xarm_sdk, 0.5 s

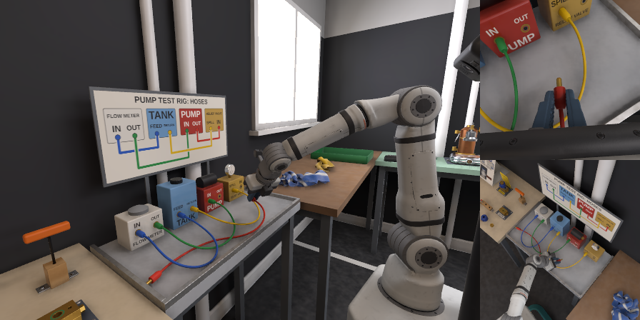R 509 218 88, 62 -17 -77, -26 -96 1, 15. Camera -46 781 391, 73 -66 -20, -67 -74 -2
arm.set_servo_cartesian([509.3, 218.2, 88.2, 179.6, -40.0, -15.1])
arm.set_gripper_position(119)

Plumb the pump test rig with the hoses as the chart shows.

arm.set_servo_cartesian([599.3, 220.9, 77.5, 179.7, -39.9, 5.5])
arm.set_gripper_position(0)
